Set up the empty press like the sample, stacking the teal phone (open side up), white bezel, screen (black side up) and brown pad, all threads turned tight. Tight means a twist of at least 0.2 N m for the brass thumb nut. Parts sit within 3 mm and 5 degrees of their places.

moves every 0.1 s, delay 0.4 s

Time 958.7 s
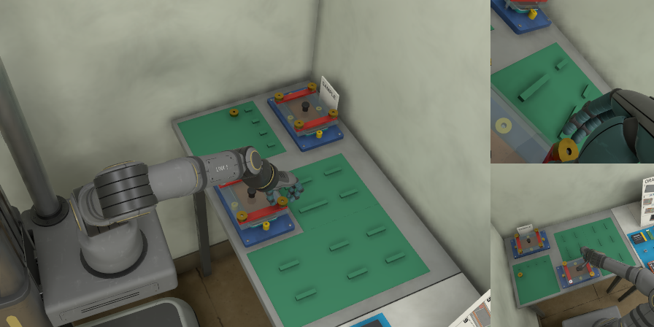C548 R522761459500600500591500541031t513518605i517561605m503561605e453676395

R511500471
R514501468m499492499
R524501482m499488498
R533501501i498490499m500494499e527513501
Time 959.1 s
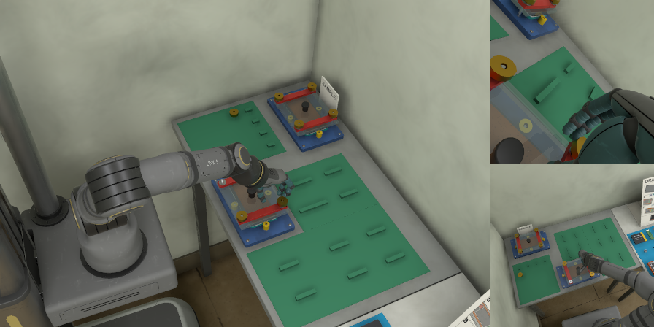C548 R517761460500600500591500542033t513518605i517561605m504566606e450674396

R524500519i499493499m500499500
R505500526i500498500m500502500
R492499528i501500500
R487499529
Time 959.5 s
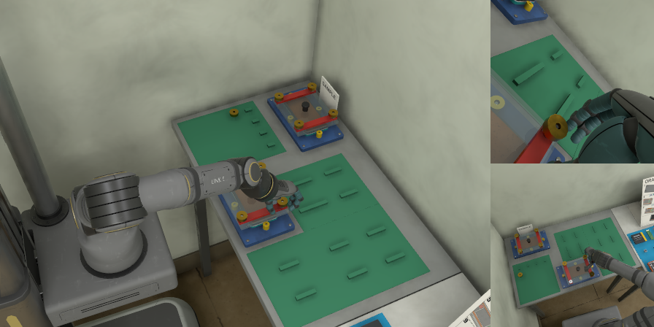C548 R523761452500600500591500541032t513518605i518564605m504560605e449677390

R477499517t510507500i500501500e490489510
R468500498t510512499e475487499
R476501480t503505499
R495501473t500501500
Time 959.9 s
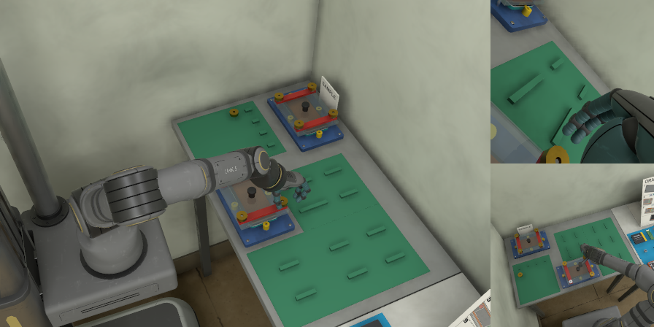C548 R526762460500600500591501541039t504509604i518560605m504561605e457678395

R509501470
R514501468t498499500m499492499
R524501482m499489499
R533501501t499499500i498490499e527513501
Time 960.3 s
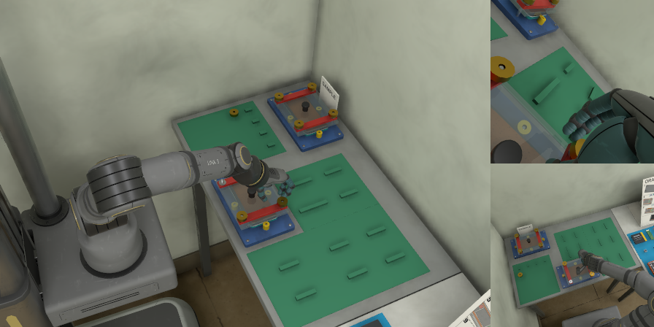C548 R517761460500600500591499541032t515519604i518561605m505565606e451674396

R524500519i499493500m499499500
R505500526i500498500m500502500
R492499528i500501500m500502500
R486500529t505502501
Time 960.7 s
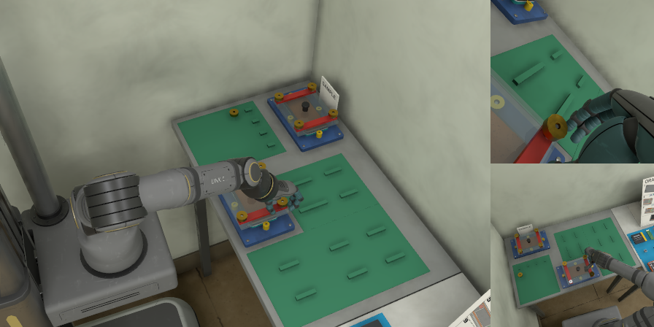C548 R523761452500600500591500541031t513518604i518563605m504560605e449677391

R476499517t511507501e490489510
R467500500t513513501e475488499
R477500481t505506500
R496501474t500501500
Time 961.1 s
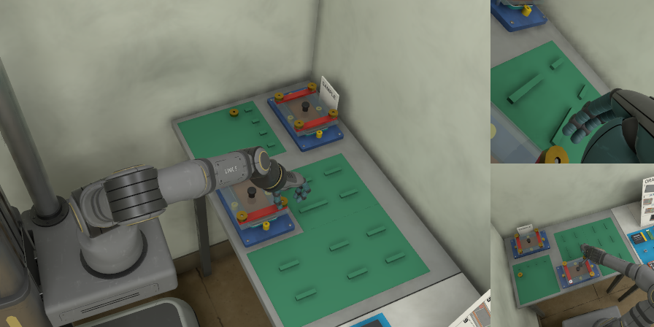C548 R526762459500600500591501541039t503509604i517560605m504561605e457678395

R509501471t498499500
R515501467m499494499
R525501479i500499500m497490498
R534501498i498492500m498490498
